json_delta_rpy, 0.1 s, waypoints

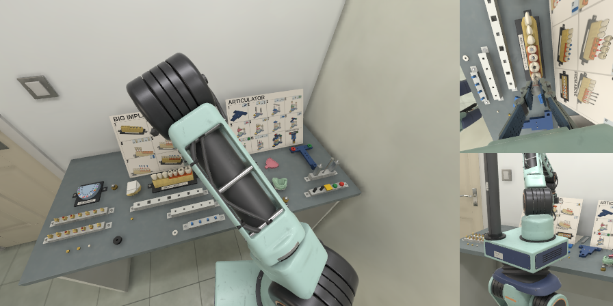R 510 311 139, 0 0 -100, 94 35 0, 17. Base. Camera -1 133 741, 67 -2 -74, -3 -100 0

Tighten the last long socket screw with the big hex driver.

{"arm": {"position": {"x": 0.3, "y": -0.1, "z": 0.6}, "rotation": {"roll": 0.0, "pitch": 0.2, "yaw": 15.4}, "grip": 0.00}, "base": {"forward": 0.0, "left": 0.1, "turn_left": 0.0}}
